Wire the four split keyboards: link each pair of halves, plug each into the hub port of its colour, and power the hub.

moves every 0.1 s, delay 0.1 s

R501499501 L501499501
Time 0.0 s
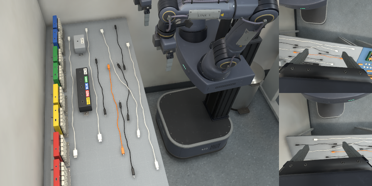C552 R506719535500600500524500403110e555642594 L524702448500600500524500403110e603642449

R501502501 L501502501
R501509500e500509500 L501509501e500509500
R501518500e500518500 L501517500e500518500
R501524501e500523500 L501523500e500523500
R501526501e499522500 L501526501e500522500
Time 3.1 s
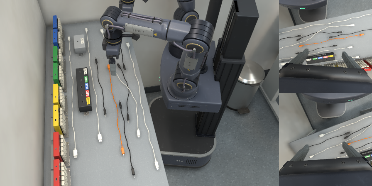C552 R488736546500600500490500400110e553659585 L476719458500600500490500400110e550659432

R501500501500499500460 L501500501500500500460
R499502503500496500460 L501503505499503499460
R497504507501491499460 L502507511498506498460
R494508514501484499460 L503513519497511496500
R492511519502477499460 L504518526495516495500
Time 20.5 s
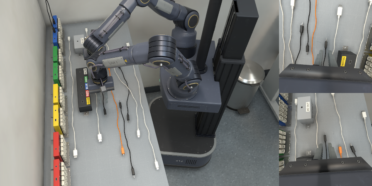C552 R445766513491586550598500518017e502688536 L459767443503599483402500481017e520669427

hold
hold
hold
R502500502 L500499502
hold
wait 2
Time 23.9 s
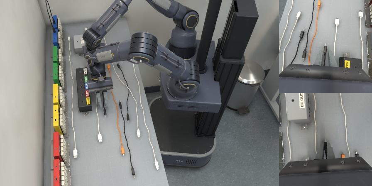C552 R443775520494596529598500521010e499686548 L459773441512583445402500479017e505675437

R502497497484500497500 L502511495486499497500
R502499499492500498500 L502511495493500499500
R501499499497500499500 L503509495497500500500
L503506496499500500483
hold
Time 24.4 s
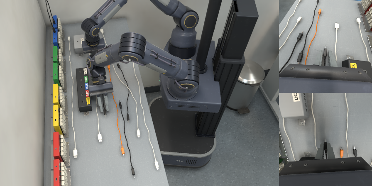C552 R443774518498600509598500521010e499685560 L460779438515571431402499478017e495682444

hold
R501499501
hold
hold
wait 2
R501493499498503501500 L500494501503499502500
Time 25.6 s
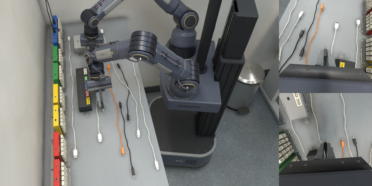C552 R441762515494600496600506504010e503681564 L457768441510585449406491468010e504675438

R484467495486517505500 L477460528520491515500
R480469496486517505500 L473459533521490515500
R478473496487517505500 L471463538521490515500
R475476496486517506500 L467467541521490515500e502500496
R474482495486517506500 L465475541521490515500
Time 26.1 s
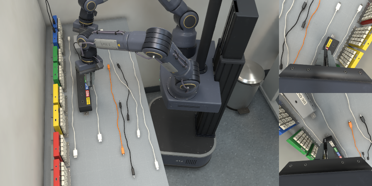C552 R431746513480595476595512470010e507677569 L443748458490598484417483446010e516668434

R473487495486517505500 L463483540521490515500
R471493495486516505500 L460490541521491515500
R469496496487516506500 L458495541520491515500
R467497495487517506500 L456498537520490515500
R465497494486517505500 L454498532521490515500
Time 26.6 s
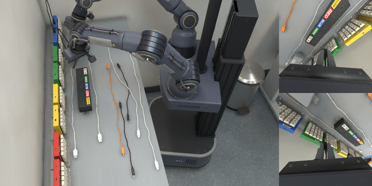C552 R414741510461584462580510440010e505679570 L422741479464592517433487427010e512671434

R463500492487516505500 L454499521520491515500
R463502491488515505500 L458502512519492514500
R473503492491511504500 L470504504514493511500
R482503494494508503500 L480504500509495508500
R492501498497504502500 L491502500504498504500
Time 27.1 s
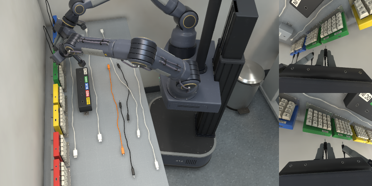C552 R396742506445572458561500421010e499686566 L400741487441572536447499415010e504677433

hold
hold
L502500500
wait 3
L502500500
hold
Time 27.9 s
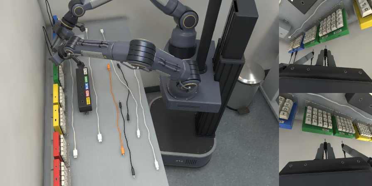C552 R395743506443571458559500420010e498687565 L399742487440570537447500415010e503678432

hold
hold
R502505501 L500506500
R502511500500500501500 L499512500
R501512500 L499513500
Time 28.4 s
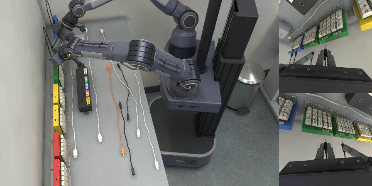C552 R395744506443571458559500420010e498687565 L399744487440570537447500415010e502679432

R501508501 L500509501
R501506501 L502506501
R501507500 L502506501
R501510500 L501509500
R501513500 L501513500500500499500
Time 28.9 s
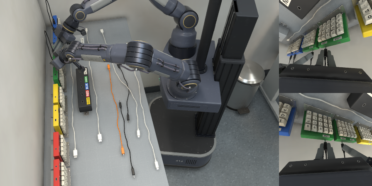C552 R395749505443570458559500420010e497688565 L399749487439570537447500415010e501680432

R501517501501500498500 L501517500499500497500
R501519500502500497500 L500519501498500497500
R500522500503500496500 L500522501498500496500
R500524500 L500522501498500495500
L500521500
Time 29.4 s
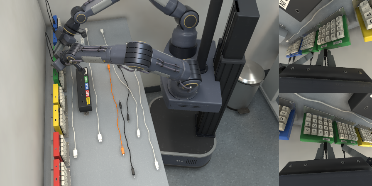C552 R395752505442570458559501419010e496690565 L399751487439570537448499415010e499682432

hold
R501521500
hold
R501520500
R501514500502499496500 L500515500498500496500
R501508500501499497500 L501508500499500497500
R501503500 L501503500499500498500
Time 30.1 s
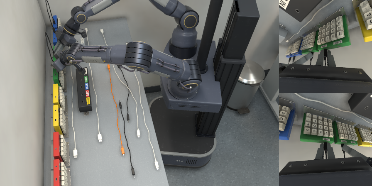C552 R395752506442570458559501419010e496690565 L399751487439570537448499415010e499682432

R501499501501500498500 L501498500500500498500
R501498501500500499500 L501497500500500499500
hold
hold
R501498501500500500510 L501497500500500500510
hold
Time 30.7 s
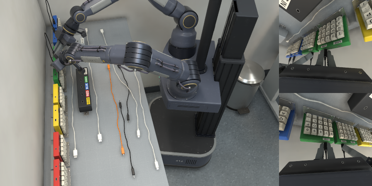C552 R395752505443571458560500420010e496689565 L399751487440571537447500415010e500681432

hold
hold
hold
R502500500 L502501501
R502500500 L502501501
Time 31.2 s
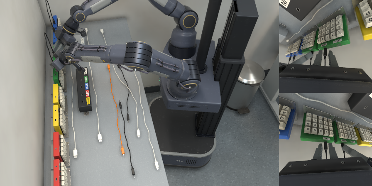C552 R395751506443571458560500420020e496689565 L398750487440571537447500415020e500681432

R504496502 L504497499
R508491505 L508491496499500500500
R516487511502498499500 L516487493497503499500
R525485518505496498500 L524485493493506498500
R535488527508492496500 L530488494488511496500
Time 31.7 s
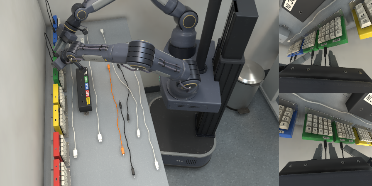C552 R398748508444571458560500420020e499686567 L402748485441572537446499416020e503679431

R544492534511489495500 L536492496483515495500
R549496539513487494500 L538497497480517494500e512491500
R554497542514486493500 L541498499480518493500
R555499544514486493500 L540499499480518493500
R556500544514486493500 L541499499479518493500
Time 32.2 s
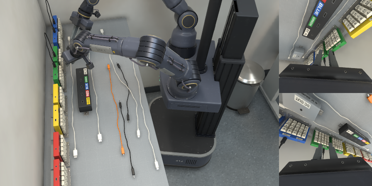C552 R421744526459584464575509435020e514674581 L420744482457586526425482436020e512672430

R556501545515486492500 L541500498479518493500
R555502544515486492500 L540501497479519493500
R554502543515486492500 L540501497479519492500
R554502544515486493500 L540501496478519493500
R555502545515486492500 L540501496478519493500
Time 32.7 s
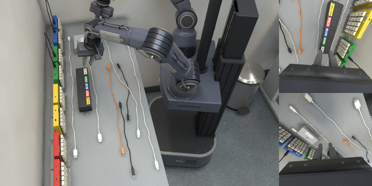C552 R450745549477595480590513458020e533666589 L441744481474596503407475474020e517668434

R555502545515486492500 L540501496478519493500
R553503544515485492500 L539502495478519492500
R552503544515486492500 L538503495479518492500
R552503544514486493500 L537503496480518493500
R548503541513487493500 L534502496481517494500
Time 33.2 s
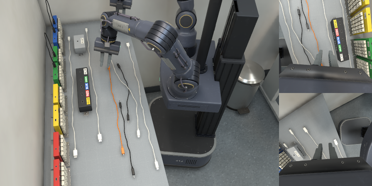C552 R478746572493600502599507486020e553661591 L462746479482594471402486517020e520665439

R536503530510490495500 L526501497485513495500
R523502519507494496500 L516502498490508497500
R512501510504497498500 L508502499
R505500503502499499500 L503500499499501499500
hold
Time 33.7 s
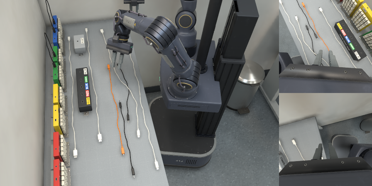C552 R495748586499599517600501502020e566659590 L473747478480586454408499538020e520664442

hold
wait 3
R500499499
hold
hold
hold
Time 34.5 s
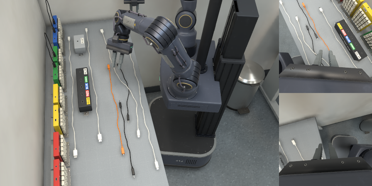C552 R495747586499598517600500502020e566659590 L474747477481587454408500538020e520664442

B500503504
B499512515
B498525531
R501499496 B497537546
B495548559
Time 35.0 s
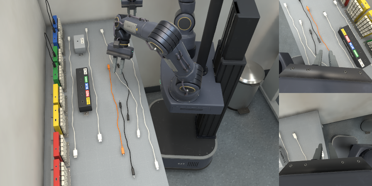C552 R490748574498599517600500508020e562659584 L476746465484586452405500532020e523664435

B494553566
B494555570
B494554569
B494550563
B495542553
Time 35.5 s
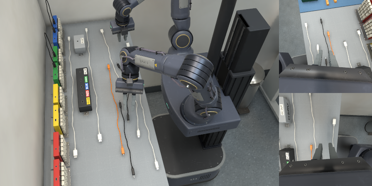C552 R479748523494598516595500532020e547659552 L492747413496587450400500508020e544664397

L501499502 B497531540
B499518523
hold
hold
hold
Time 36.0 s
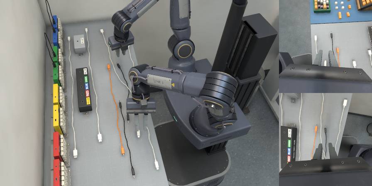C552 R478748501493598516591500542020e542659533 L502747394501587450400500498020e558664380

hold
hold
R500501503500500500497 L498503508500500500497
R498502509 L495508520
R495505516 L490515535
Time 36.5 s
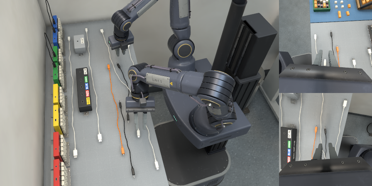C552 R478748503493598516591500542020e542659534 L501748396501587450400500498020e557664380

R493506521 L486520547
R492508523 L483523555
R491508525 L482525559
R491508525 L483525558
R493507522 L485523552
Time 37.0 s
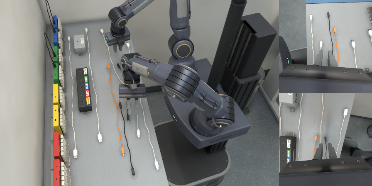C552 R473752514493599515591500542017e542659534 L493759423501586450400501498017e534672393

R495505517 L489518540501500501500
R497503511 L493511526
R499500504 L497504511
hold
hold
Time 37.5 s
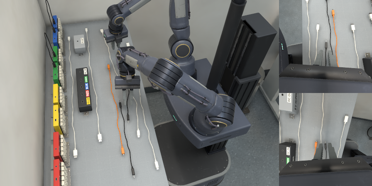C552 R471754521493599516591500542017e541659534 L488766439501587450400500498017e523680408

hold
hold
L501500500
L500503497498499500500
L500508493494498500500e492509506
L500515487489497500500
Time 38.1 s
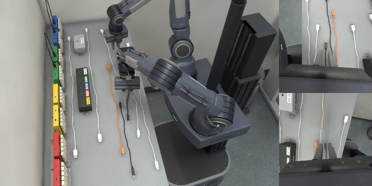C552 R471754521493599516591500542017e541659534 L488767438501586448400500497017e522680408

L500522483484496499500
L500522482484496499500
L501520486488498500500
L501515490494499500500
L502509494
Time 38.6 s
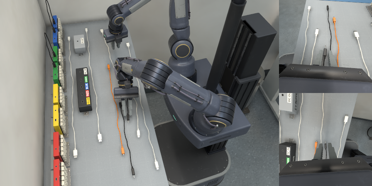C552 R471754521493599516591500542017e541660534 L487778430506571430400500492017e515689416

L501505497500500500483
hold
hold
hold
hold
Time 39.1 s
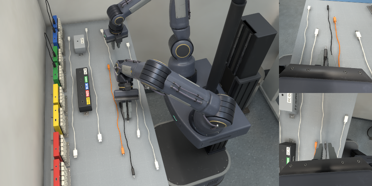C552 R471754521493599516591500542017e541660534 L487779429506570429400500491010e514690417

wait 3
L500491498503501500500
R501500499500501500500 L500480496507502500500
R502499498500503500500 L500463493512503500500
R502499497500505500500 L500449491516504500500
R502499497500505500500 L499439491518504500500e537467455
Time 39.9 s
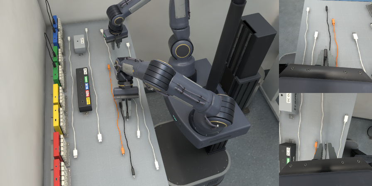C552 R471755521493599516592500540017e540660534 L487771428504577436400501494010e519683410

R502499496500504500500 L499438493518504500500e537474460
R502499495500504500500 L499434495517504500500e538478467
R503499494500504500500 L500435496516504500500
R503499492501505500500 L500434496517504500500
R504500488501505500500 L500439494517504500500
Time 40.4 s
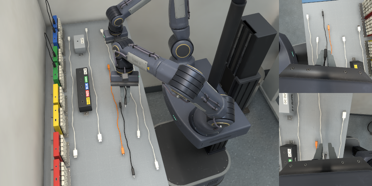C552 R471754519495599516595500532017e539660534 L486738425500593464400501503010e540669390

R506500478500505501500 L499455487516504500500
R508501466500506501500 L497474477515504500500
R511503451500506500500 L496501464510503500500
R513505442500505499500 L495523455505501500500
R515506438500505500500 L495537451
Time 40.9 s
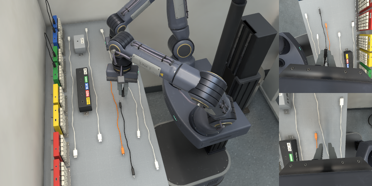C552 R474755504496598517598500522017e534660532 L484719415498600490400499510010e552666380

R515506439500505500500 L495540453
R513507444499505500500 L496540457
R512508448499505500500 L496540459
R511508454499505500500 L496539463
R510508457499505500500 L497539466e494512484
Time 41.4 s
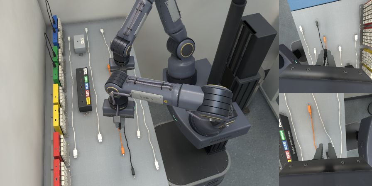C552 R481759473498598518599500513017e518663520 L481740391499600492401500510010e555669371

R510509460499505500500 L497540469e492514483
R509510461500505500500 L497541470
R508511466500505500500 L497540474
R507511471499505500500 L498537478
R505508481499504500500 L499528485
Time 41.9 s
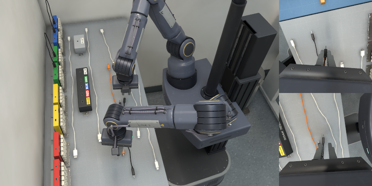C552 R486764451499598518600500504017e508667504 L479762374499600492400500510010e552676363

R504505488 L500518491
L500508496
hold
R500499501
hold
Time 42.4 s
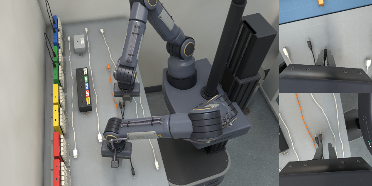C552 R487767445500598518600500500017e506668499 L479771369499600492400500510010e549680360

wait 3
R500500502 L500499501
hold
hold
R501499501
L501499501
R501499500 L504497502500499500500
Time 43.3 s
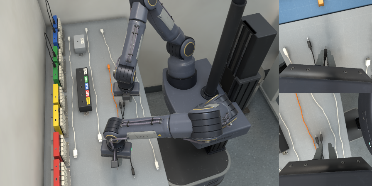C552 R487767445500598517600500501017e506668499 L478771369499600492400500510010e549680360

R501499499500499500500 L510495503500497500500
R502499497500497500500 L519492504500495500500
R502500495500495500500 L529489506500491500500
R502500492500493500500 L537487508500488500500
R502499491500492500500 L542488509500485499500
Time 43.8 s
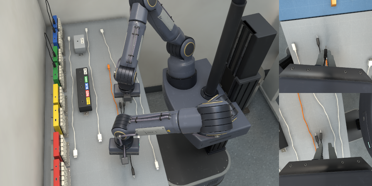C552 R487767443499598518600500506017e505669498 L488768371499600491400499499010e556675362

R503499489500491501500 L541491506500484499500
R503499487499489501500 L539496503500484500500
R503499487499489500500 L534501496500487500500
R502500489500490500500 L528506488500490500500
R502500490500492500500 L522509482500493499500
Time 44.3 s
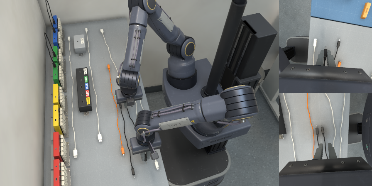C552 R488767437496598517597500524017e504670494 L508766371502600491404499474010e572666369

R502499491500493500500 L517511479500494499500
R502499494500494500500 L511511480500496500500
R501500497500496500500 L507508486500498500500
R501500499 L504504493
L502501498499499500500
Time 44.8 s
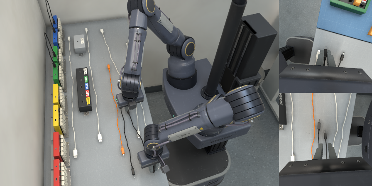C552 R489767433494598517594500534017e503671491 L514771362503600492406500466010e575666368

hold
R500499501 L500499501
hold
R500500502502500501500
R500503503505500502500
R500506503510500504500
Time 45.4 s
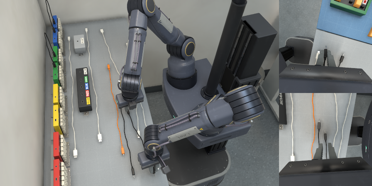C552 R489767433494598518594500534017e503671491 L514771361503600492406500465010e575666368

R500510505517500506500
R499512506522500508500
R499512506524500509500
R499512506523500509500
R499512506520500508500
